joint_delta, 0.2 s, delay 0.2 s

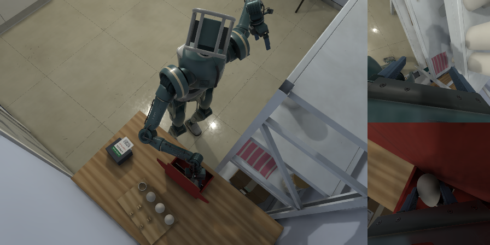R joints 24 47 -29 101 29 -85 66, 506 -376 96, 39 -25 -89, -61 -79 -5, 53. L joints 56 133 25 134 146 -100 117, 155 283 536, 51 19 -84, 84 -31 44, 110. Torso joints 503. Base. Camera 624 -672 1671, -27 28 -92, 59 81 7

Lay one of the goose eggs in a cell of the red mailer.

R474488491456484562487495 B500500500
